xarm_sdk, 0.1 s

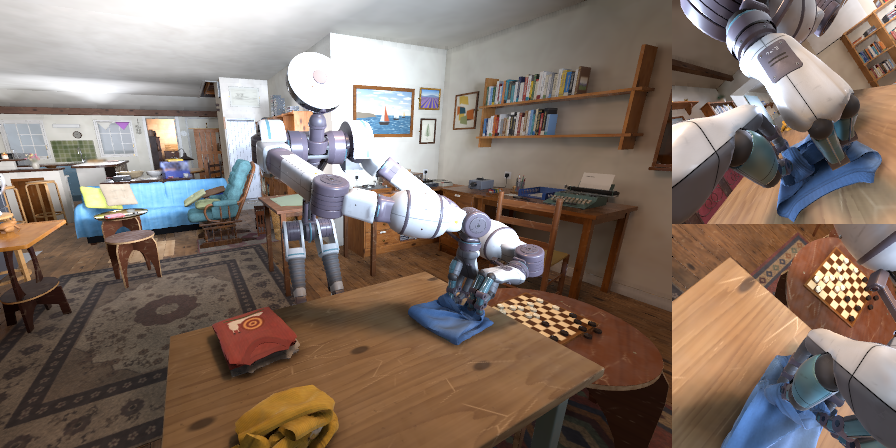R 671 278 816, 16 -60 -79, -21 76 -62, 0, tips 16 54 151, 26 68 154, 6 69 155. L 760 305 820, 16 -59 -79, -21 76 -61, 0, tips 25 -52 151, 32 -72 155, 7 -67 153. Base. Camera 1388 -336 1308, -92 30 -27, 31 95 -2
right.set_servo_cartesian([670.6, 277.7, 815.7, -141.8, 0.0, -164.8])
right.set_gripper_position(0)
right.move_thumb(15.5, 54.3, 150.5)
right.move_index(25.9, 68.0, 154.4)
right.move_middle(6.4, 68.5, 154.7)
left.set_servo_cartesian([760.3, 305.2, 819.9, -142.2, -0.2, -165.1])
left.set_gripper_position(0)
left.move_thumb(24.6, -52.2, 151.0)
left.move_index(31.6, -71.7, 154.8)
left.move_middle(6.5, -67.2, 153.3)
base.move(0.0, 0.0, 0.0)

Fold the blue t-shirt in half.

right.set_servo_cartesian([670.4, 278.1, 816.2, -142.1, 0.2, -164.8])
right.move_thumb(24.8, 81.1, 138.4)
right.move_index(29.3, 45.2, 144.2)
right.move_middle(7.1, 56.2, 148.4)
left.set_servo_cartesian([760.3, 305.1, 819.8, -142.7, -0.2, -165.1])
left.move_thumb(25.8, -79.9, 137.9)
left.move_index(28.8, -48.6, 145.0)
left.move_middle(6.5, -58.8, 149.2)
base.move(0.1, 0.0, 0.0)
